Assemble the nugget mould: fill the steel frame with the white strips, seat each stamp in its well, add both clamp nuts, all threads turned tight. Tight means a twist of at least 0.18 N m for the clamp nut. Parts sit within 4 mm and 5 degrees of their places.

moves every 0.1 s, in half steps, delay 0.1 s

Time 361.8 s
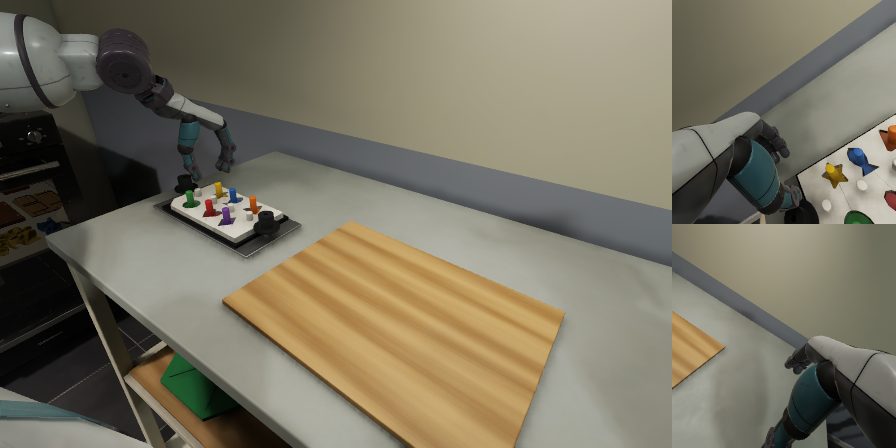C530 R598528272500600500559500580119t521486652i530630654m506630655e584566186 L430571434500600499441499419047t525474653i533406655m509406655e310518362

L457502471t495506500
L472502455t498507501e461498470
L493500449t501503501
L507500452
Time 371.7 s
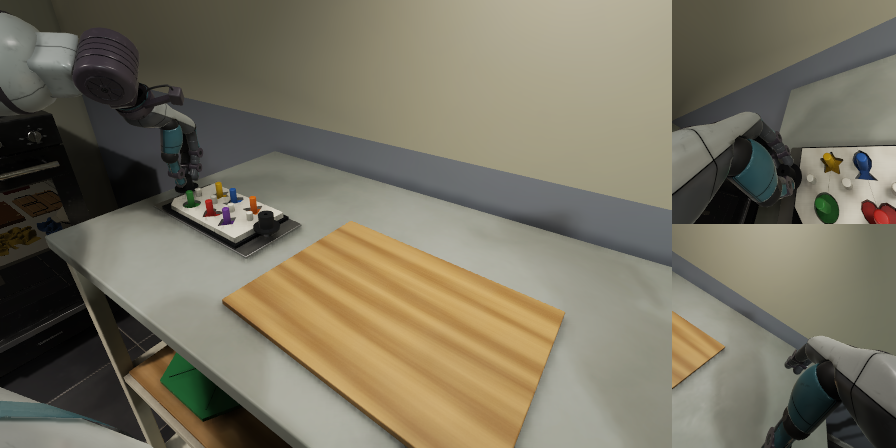C530 R598528272500600500559500580119t521486652i530630654m506630655e584566186 L423570421501600500507500400016t521460653i534426654m508422654e314512363

L498496502500426504500e570478539
L500500500500426504500
L500500500500426504500e579470534
L500504500498432504500e574454526
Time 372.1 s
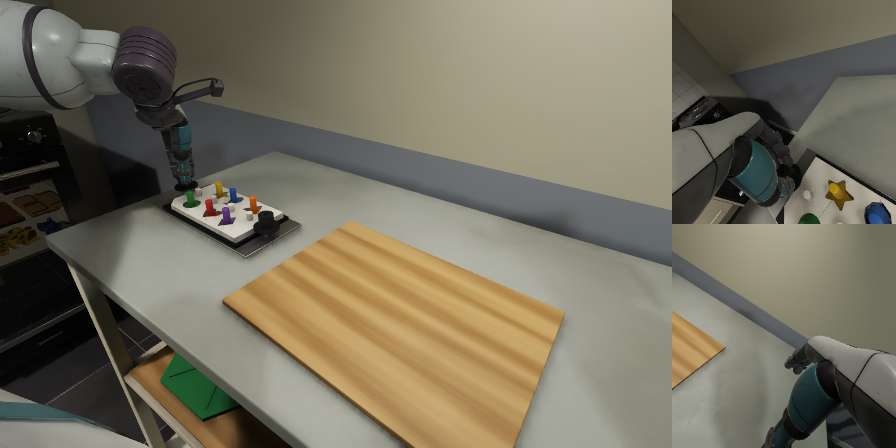C530 R598528272500600500559500580119t521486652i530630654m506630655e584566186 L423569422502600501556500417016t521460653i534426654m508422654e328508370

L500500500498456504500
L498500498498482504500e527480507
L496504498
Lt502486496i498506497m500506497
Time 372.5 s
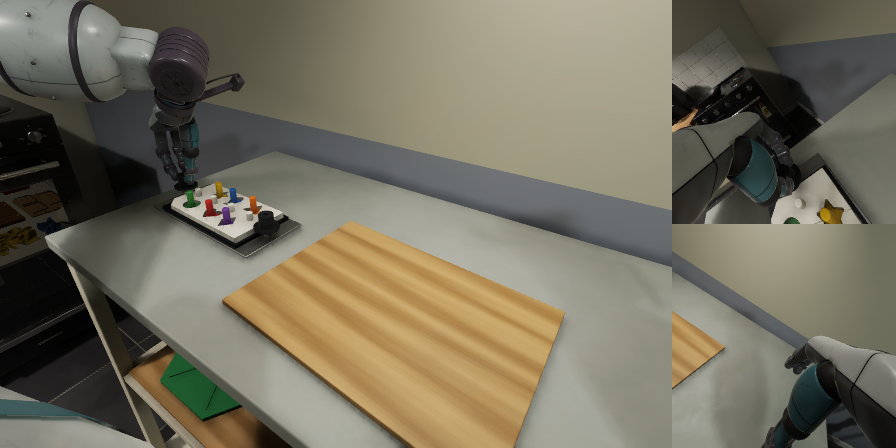C530 R598528272500600500559500581119t521486652i530630654m506630655e584566186 L423570421500600500576500435015t520460653i534426654m508422654e334503372

L498500500500506502500t502483495i498508497m500508497
L498500500500534502500t503481494i498509497m500509496
L496500500498564500500t503480494e441498472
L494500497498580500500m500510496
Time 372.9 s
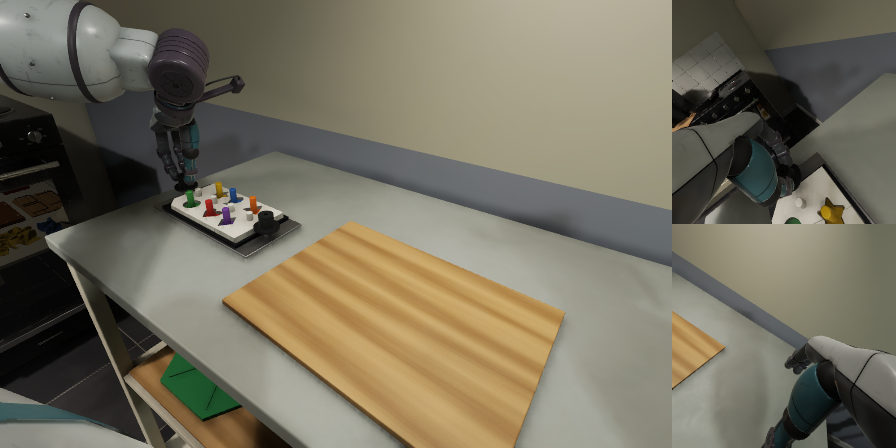C530 R599528272500600500559500580119t521486652i530630654m506630655e584566187 L423570422499600500565500424016t520460653i533426654m508422654e329503370

L494500497500584500500
L494500499500586498500e412520453
L494500499498586498500
L494500499500586498500
